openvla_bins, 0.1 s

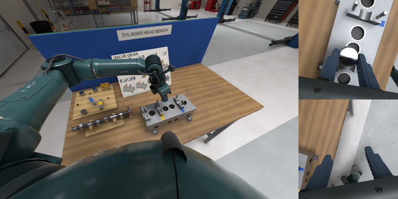R 472 -24 260, 20 44 88, 76 50 -42, 58. L 78 -13 530, 30 52 80, 43 67 -60, 32. Base. Head 10 49. Camera 569, 0 -66 -75

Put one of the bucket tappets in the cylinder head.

128 128 128 128 128 128 136 132 137 134 128 130 131 0 128 128 128 128 128
